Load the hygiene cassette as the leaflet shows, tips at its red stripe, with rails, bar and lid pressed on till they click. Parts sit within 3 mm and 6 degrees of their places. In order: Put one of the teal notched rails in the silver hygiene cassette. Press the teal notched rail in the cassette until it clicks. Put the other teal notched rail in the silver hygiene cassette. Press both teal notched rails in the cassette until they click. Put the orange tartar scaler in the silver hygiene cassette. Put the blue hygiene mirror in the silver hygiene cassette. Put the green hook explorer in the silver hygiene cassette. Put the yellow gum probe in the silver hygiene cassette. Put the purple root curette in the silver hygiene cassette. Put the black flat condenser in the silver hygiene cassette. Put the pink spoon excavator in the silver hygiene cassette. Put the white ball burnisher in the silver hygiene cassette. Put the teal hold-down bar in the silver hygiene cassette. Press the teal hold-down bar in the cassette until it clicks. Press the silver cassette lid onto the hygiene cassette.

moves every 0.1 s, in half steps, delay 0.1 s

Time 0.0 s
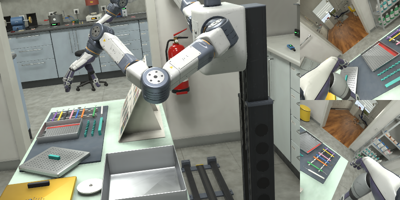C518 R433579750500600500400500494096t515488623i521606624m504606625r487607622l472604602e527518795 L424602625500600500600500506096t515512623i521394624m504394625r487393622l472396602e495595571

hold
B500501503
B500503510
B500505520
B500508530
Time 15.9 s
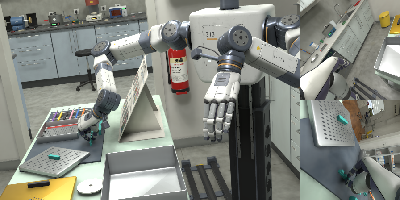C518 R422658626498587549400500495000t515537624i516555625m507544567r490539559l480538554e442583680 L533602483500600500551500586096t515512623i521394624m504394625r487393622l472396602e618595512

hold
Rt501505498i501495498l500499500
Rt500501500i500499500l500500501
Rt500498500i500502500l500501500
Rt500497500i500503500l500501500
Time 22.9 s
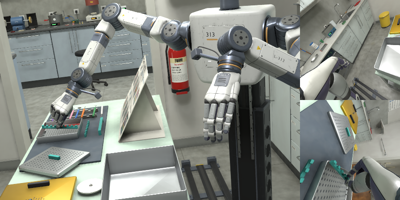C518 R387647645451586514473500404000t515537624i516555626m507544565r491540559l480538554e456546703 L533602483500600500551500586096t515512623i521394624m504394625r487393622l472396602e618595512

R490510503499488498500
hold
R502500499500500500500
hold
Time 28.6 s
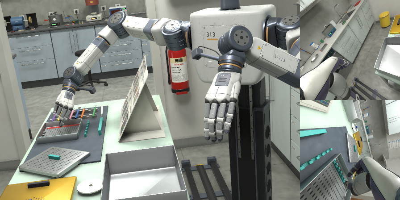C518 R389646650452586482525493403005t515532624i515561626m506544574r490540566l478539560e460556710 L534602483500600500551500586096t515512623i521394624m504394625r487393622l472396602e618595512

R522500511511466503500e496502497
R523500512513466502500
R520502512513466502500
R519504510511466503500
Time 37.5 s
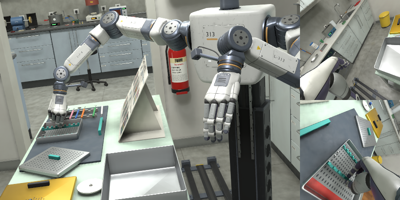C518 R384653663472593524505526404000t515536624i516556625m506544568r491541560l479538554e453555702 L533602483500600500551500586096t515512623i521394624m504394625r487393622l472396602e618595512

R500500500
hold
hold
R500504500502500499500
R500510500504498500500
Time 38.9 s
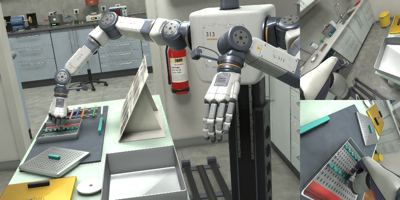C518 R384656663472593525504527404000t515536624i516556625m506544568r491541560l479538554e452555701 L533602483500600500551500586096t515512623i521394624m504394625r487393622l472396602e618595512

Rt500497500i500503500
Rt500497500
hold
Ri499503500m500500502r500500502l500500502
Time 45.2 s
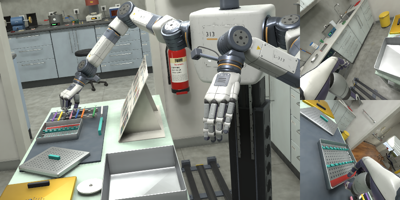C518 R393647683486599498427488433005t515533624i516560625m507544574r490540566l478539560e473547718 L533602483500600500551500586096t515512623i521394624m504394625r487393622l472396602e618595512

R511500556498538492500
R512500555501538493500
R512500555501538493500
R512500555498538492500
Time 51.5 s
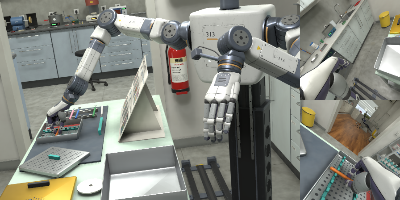C518 R382656653493600497400493495000t515537624i516557625m507544565r490541558l478541552e451552698 L533602483500600500551500586096t515512623i521394624m504394625r487393622l472396602e618595512

Rt500498500i500502500
Rt500497500i499503500
hold
hold
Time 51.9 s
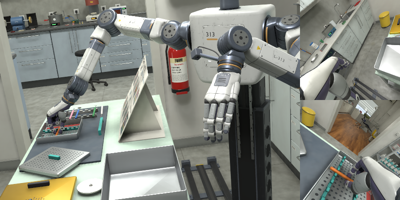C518 R382656653493600497400493495002t515535624i516559626m507544565r490541558l478541552e451552698 L533602483500600500551500586096t515512623i521394624m504394625r487393622l472396602e618595512

Rt500499500i500501500m500500502r500500502l500500502
Rt500499500m500500504l500500503
R500492500r500499506l501498505
R500478500l500499503
R502464508m499500502r500500504
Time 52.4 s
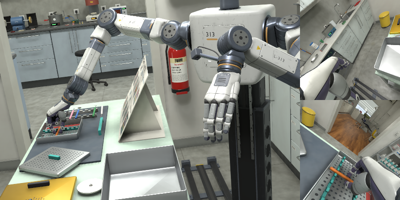C518 R382655653493600497400493494004t515533624i516561626m507544569r490541562l479540556e451552699 L533602483500600500551500586096t515512623i521394624m504394625r487393622l472396602e618595512

R505454522499500503500m499500502r500500502l500500502
R511460549500500504500r500500502
R516478578500500509500m500500502
R519494595500500509500m500500502
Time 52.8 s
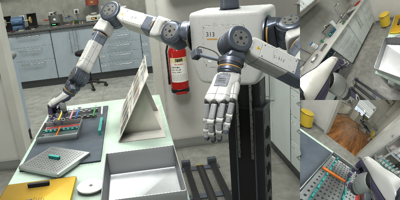C518 R383647661491600497401490495004t515533624i516561626m506544570r490540565l478540558e455544701 L533602483500600500551500586096t515512623i521394624m504394625r487393622l472396602e618595512

R519500599500500509500m500500502l500499501
R521502603501500511500m500500502
R521502598501500511500m500500502
R521500598500500509500
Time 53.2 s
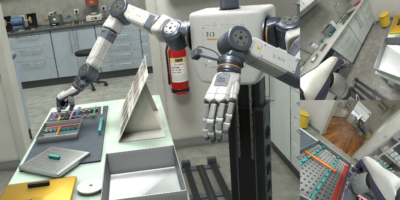C518 R387647682483599498402483494004t515533624i516561626m506544573r490540566l478539559e466542711 L533602483500600500551500586096t515512623i521394624m504394625r487393622l472396602e618595512

R522500600500502509500
R521502596501502511500l501500500
R518502590501500511500
R516506574499500507500
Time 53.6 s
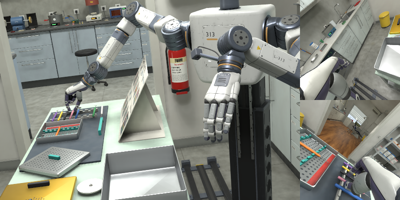C518 R391647700477597498403477495004t515533624i516561626m506544574r490540566l478539560e480548723 L533602483500600500551500586096t515512623i521394624m504394625r487393622l472396602e618595512

R512514550500500504500
R506514527
R500508509
hold
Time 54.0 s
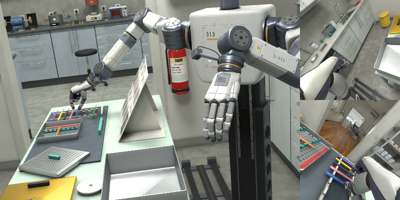C518 R393649712473596498404473495004t515533624i516561626m506544574r490540566l479539560e490556729 L533602483500600500551500586096t515512623i521394624m504394625r487393622l472396602e618595512

hold
hold
hold
R500514500
R500528500
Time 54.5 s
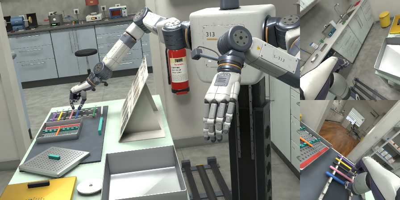C518 R393650712473596499404473495004t515533624i516561626m506544574r490540566l479539560e490556729 L533602483500600500551500586096t515512623i521394624m504394625r487393622l472396602e618595512

R500532500
R498528501
R500518500
hold
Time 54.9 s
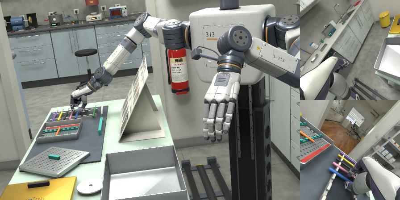C518 R393656712473596498404473495004t515533624i516561626m506544574r490540566l479539560e490562730 L533602483500600500551500586096t515512623i521394624m504394625r487393622l472396602e618595512

hold
hold
Rt500505500i500494500
hold
Rt500505500i501494500
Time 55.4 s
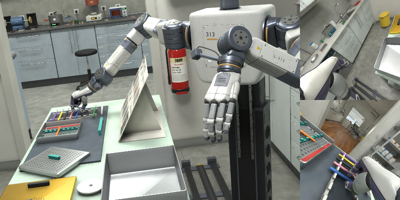C518 R393656712473596499404473495001t515535625i516558626m506544574r490540566l479539560e490563730 L533602483500600500551500586096t515512623i521394624m504394625r487393622l472396602e618595512

Rt500502499
Rt500506498i501493497m500500499r500500499l500500499
Rt501508497i501491496m500500497r500500497l500500497
Rt501509497i501491497
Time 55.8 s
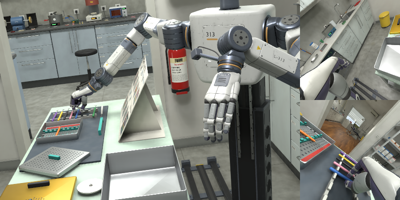C518 R393656712473596499404473495000t515536625i516556626m506544574r491540565l479539559e490563730 L533602483500600500551500586096t515512623i521394624m504394625r487393622l472396602e618595512

Rm500500497r500500497l501500497
R500490500m500500497r499500497l501501497
R500476500t501508498m500500497
R495462491499500503500m500500497r500500497l500500498e494458494
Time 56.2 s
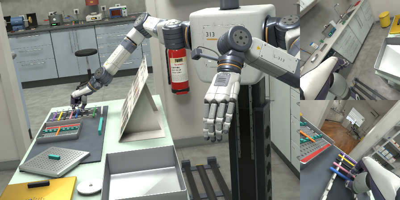C518 R393655712473596499404473495000t515536624i516556626m506544570r490540561l479539555e490562730 L533602483500600500551500586096t515512623i521394624m504394625r487393622l472396602e618595512

R487452473m500500497r500501498l500501498e482450487
R477460446
R466480423501500502500m500500497r500501499
R459498406499500503500
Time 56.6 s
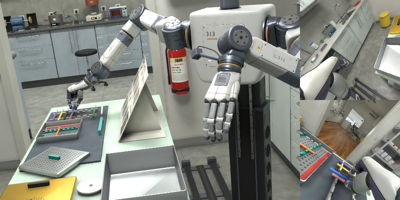C518 R390646704471596498404471495000t515536625i516556626m506544566r490541559l479541553e486553727 L534602483500600500551500586096t515512623i521394624m504394625r487393622l472396602e618594512

R456502401499500503500r500501499l500501499
R457502403500500504500
R458500400
R458498400500500504500
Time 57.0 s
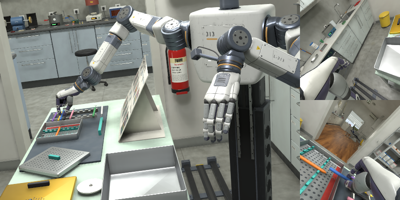C518 R380647684469595498405469495000t515536625i516556626m506544565r490542558l478542552e472552719 L533602483500600500551500586096t515512623i521394624m504394625r487393622l472396602e618595512

R458500400
R458500404500500504500
R460500408
R467504424499500503500
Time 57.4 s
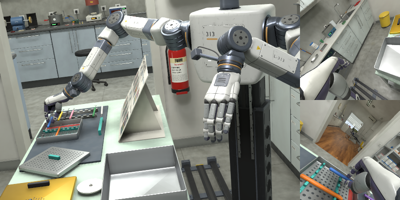C518 R372646663467594498406467495000t515536625i516556626m506544565r490542558l478542552e459556709 L533602483500600500551500586096t515512623i521394624m504394625r487393622l472396602e618594512

R478512448
R487512473
R497506490
hold
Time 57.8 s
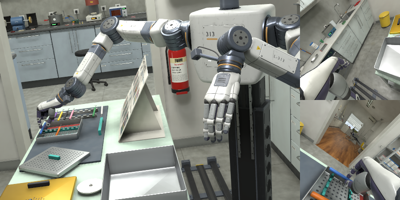C518 R367649653466594498406466495000t515536625i516556626m506544565r490542558l478542552e453561702 L533602483500600500551500586096t515512623i521394624m504394625r487393622l472396602e618594512

hold
R500500500
R500508500498502501500
R503520501496506500500
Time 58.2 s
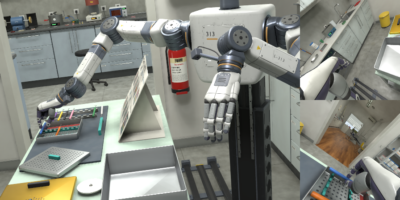C518 R367649653466594498406466495000t515536625i516556626m506544565r490542558l478542552e453561702 L533602483500600500551500586096t515512623i521394624m504394625r487393622l472396602e618594512

R504528500496508500500
R503526501
R500518500
hold
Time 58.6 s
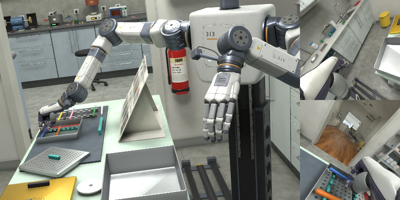C518 R368653653466594497406466500000t515536625i516556626m506544565r490542558l478542552e451563700 L533602483500600500551500586096t515512623i521394624m504394625r487393622l472396602e618595512

R500502500
hold
hold
R500504500
R500506500
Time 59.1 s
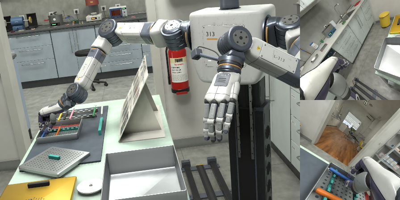C518 R368654653466594497406466500000t515536625i516556626m506544565r490542558l478542552e451563700 L533602483500600500551500586096t515512623i521394624m504394625r487393622l472396602e618595512

R500506500
hold
R500500500
hold
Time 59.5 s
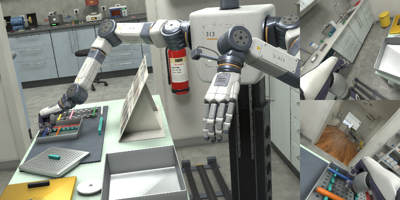C518 R368655653466594497406466500000t515536624i516556626m506544565r490542558l478542552e450563699 L533602483500600500551500586096t515512623i521394624m504394625r487393622l472396602e618595512

Rt500498500i501500500l501500500
Rt501499499i500501500
Rt502499499i500499500
R500500500t502499499i500499500
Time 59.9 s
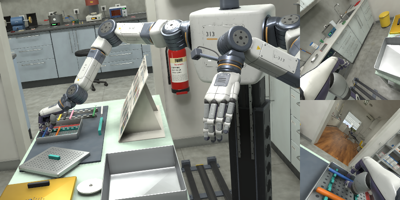C518 R368655653466594497406466500001t515534624i516557626m506544565r490542558l479542552e450563699 L533602483500600500551500586096t515512623i521394624m504394625r487393622l472396602e618595512

Rt501497500i500499500
Rt499495501
Rt498495501
hold
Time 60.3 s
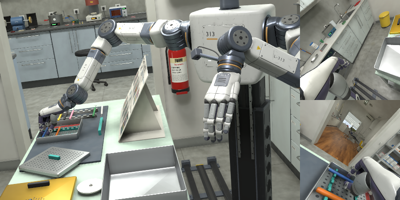C518 R368655653466594497406466500004t516531624i516557626m506544564r490542558l479542552e450563699 L533602483500600500551500586096t515512623i521394624m504394625r487393622l472396602e618595512

hold
hold
R498488501
R499476503
R507458512499500498500
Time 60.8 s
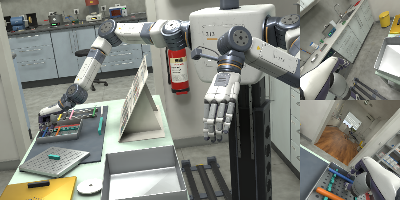C518 R368654653466594497406466499006t515529625i516556626m506544564r490542558l479542552e451563700 L533602483500600500551500586096t515512623i521394624m504394625r487393622l472396602e618595512

R520452523500500496500
R540466551501498493500
R555488574501498490500
R563500588500498488500
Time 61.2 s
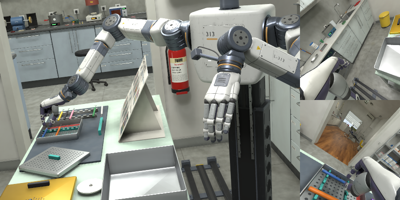C518 R370647657468595497405468499006t515529625i516556626m506544564r490542558l479542552e457557707 L533602483500600500551500586096t515512623i521394624m504394625r487393622l472396602e618595512

R566502589502498487500
R566502585502498487500
R566500585500498488500
R564500586500498488500
